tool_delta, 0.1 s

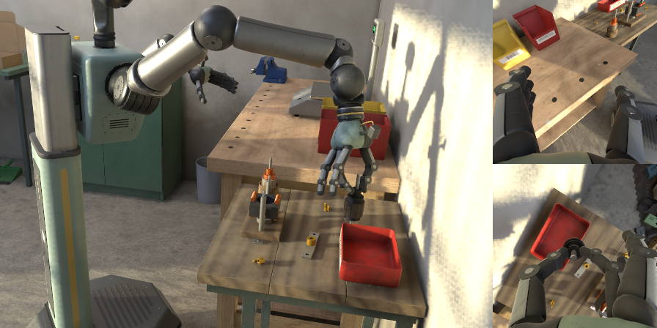R 269 424 989, 13 93 -35, -91 -3 -42, 15, tips 0 -19 144, 23 78 145, 0 14 146, -23 78 145. L -81 416 1793, 67 48 -56, -72 25 -65, 126, tips 0 76 145, 23 -74 147, 0 -74 147, -23 -74 147. Camera 621, 2 36 93, 100 -5 0

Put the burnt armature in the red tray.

R535478521498501506485t500521491i500500500m500467481r500500500 L500500500500500500500
